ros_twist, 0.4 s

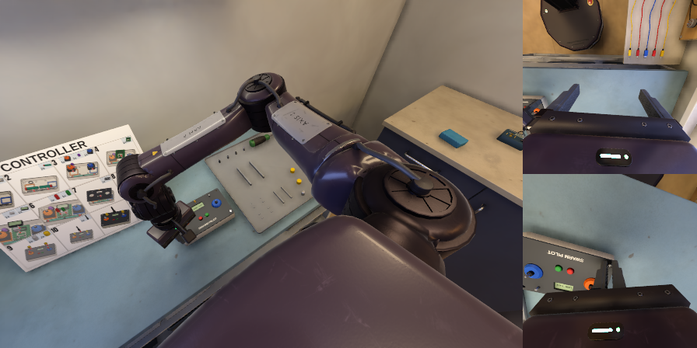R 435 -59 48, 0 0 -100, -19 98 0, 8. L 337 280 232, 0 0 -100, 24 97 0, 110. Base. Head -46 52. Camera 108 -52 648, 43 -45 -78, -72 -70 0

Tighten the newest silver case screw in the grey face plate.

right_twist: {linear: {x: 0.000, y: 0.000, z: 0.002}, angular: {x: 0.00, y: 0.00, z: 0.00}}
right_gripper: {position: 0.023}
left_twist: {linear: {x: 0.000, y: 0.000, z: 0.000}, angular: {x: 0.00, y: 0.00, z: 0.00}}
left_gripper: {position: 0.110}
cmd_vel: {linear: {x: 0.000, y: 0.000}, angular: {z: 0.000}}
head: {pan: 0.00, tilt: 0.00}
